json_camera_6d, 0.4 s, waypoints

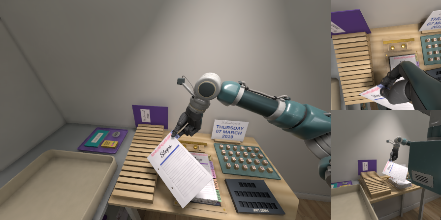R 39 97 442, -65 76 8, 44 29 85, 0, tips 15 40 124, 23 51 126, 6 53 125, -10 43 56, -22 41 51. Base. Camera 579, 0 -84 -55
{"arm": {"position": [0.039, 0.097, 0.442], "rotation": [-0.621, -0.586, 0.521, 0.443, 0.286, 0.850], "gripper": 0.000, "thumb": [0.015, 0.040, 0.124], "index": [0.023, 0.051, 0.126], "middle": [0.006, 0.053, 0.125], "ring": [-0.010, 0.043, 0.056], "little": [-0.022, 0.041, 0.051]}, "base": [0.000, 0.000, 0.000]}

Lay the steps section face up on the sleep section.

{"arm": {"position": [0.140, 0.134, 0.490], "rotation": [-0.291, -0.597, 0.747, 0.360, 0.655, 0.664], "gripper": 0.000, "thumb": [0.019, 0.063, 0.114], "index": [0.021, 0.041, 0.122], "middle": [0.005, 0.042, 0.119], "ring": [-0.010, 0.042, 0.056], "little": [-0.021, 0.041, 0.052]}, "base": [0.000, 0.001, -0.001]}
